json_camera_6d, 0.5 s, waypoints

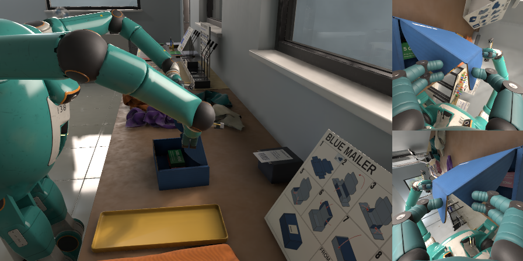R -21 -15 1004, -13 8 99, -10 99 -9, 49, tips 0 -34 130, 12 31 130, -12 32 131. L -61 -94 1190, 20 74 -64, 25 -67 -70, 47, tips 0 32 130, 12 -32 132, -12 -31 131. Base. Camera 576, 0 -93 -38
{"right": {"position": [-0.021, -0.015, 1.004], "rotation": [0.986, 0.110, 0.123, -0.099, 0.991, -0.093], "gripper": 0.049, "thumb": [0.000, -0.034, 0.130], "index": [0.012, 0.031, 0.130], "middle": [-0.012, 0.032, 0.131]}, "left": {"position": [-0.061, -0.094, 1.190], "rotation": [0.948, 0.018, 0.317, 0.245, -0.674, -0.697], "gripper": 0.047, "thumb": [0.000, 0.032, 0.130], "index": [0.012, -0.032, 0.132], "middle": [-0.012, -0.031, 0.131]}, "base": [0.000, 0.000, 0.000]}

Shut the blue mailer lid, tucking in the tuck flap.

{"right": {"position": [-0.070, 0.026, 1.010], "rotation": [0.962, -0.271, -0.039, 0.270, 0.962, -0.028], "gripper": 0.046, "thumb": [0.000, -0.031, 0.129], "index": [0.012, 0.031, 0.130], "middle": [-0.012, 0.033, 0.131]}, "left": {"position": [-0.108, -0.053, 1.196], "rotation": [0.919, -0.360, 0.158, -0.125, -0.647, -0.752], "gripper": 0.042, "thumb": [0.000, 0.029, 0.129], "index": [0.012, -0.030, 0.130], "middle": [-0.012, -0.029, 0.130]}, "base": [0.000, 0.000, 0.000]}
